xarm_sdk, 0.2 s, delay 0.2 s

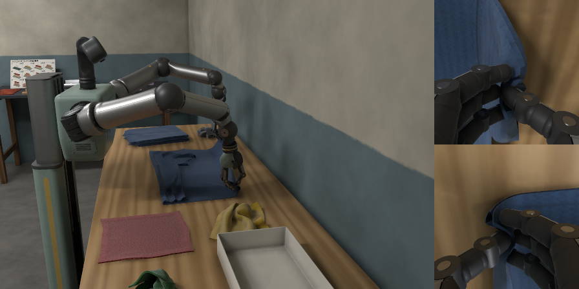R 631 -143 43, 12 2 -99, -98 -13 -12, 0, tips 0 -5 142, 23 3 144, 0 13 147, -23 5 144. L 618 357 108, 4 1 -100, 99 14 5, 0, tips 0 5 142, 23 -5 144, 0 -13 146, -23 -4 144. Base. Camera 450 -1653 674, 7 95 -29, 100 -7 0
right.set_servo_cartesian([631.0, -143.5, 42.7, -173.0, 0.3, -82.2])
right.set_gripper_position(0)
right.move_thumb(0.0, -4.8, 141.9)
right.move_index(23.0, 3.0, 143.6)
right.move_middle(0.0, 12.9, 146.9)
right.move_ring(-23.0, 4.6, 143.8)
left.set_servo_cartesian([617.9, 356.7, 108.0, 177.4, -0.4, 98.0])
left.set_gripper_position(0)
left.move_thumb(0.0, 4.8, 141.9)
left.move_index(23.0, -4.5, 143.8)
left.move_middle(0.0, -12.9, 146.4)
left.move_ring(-23.0, -4.5, 144.1)
base.move(0.0, 0.0, 0.0)

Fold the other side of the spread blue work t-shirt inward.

right.set_servo_cartesian([616.9, -146.5, 51.5, -169.7, 0.1, -82.2])
right.move_thumb(0.0, 2.6, 138.0)
right.move_index(23.0, 2.1, 143.1)
right.move_middle(0.0, 3.6, 143.3)
right.move_ring(-23.0, 4.4, 144.1)
left.set_servo_cartesian([566.9, 348.1, 131.0, 177.1, -0.1, 98.0])
left.move_thumb(0.0, -3.0, 138.7)
left.move_index(23.0, -3.5, 143.7)
left.move_middle(0.0, -2.3, 143.7)
left.move_ring(-23.0, -2.3, 144.1)
base.move(0.1, 0.0, 0.0)
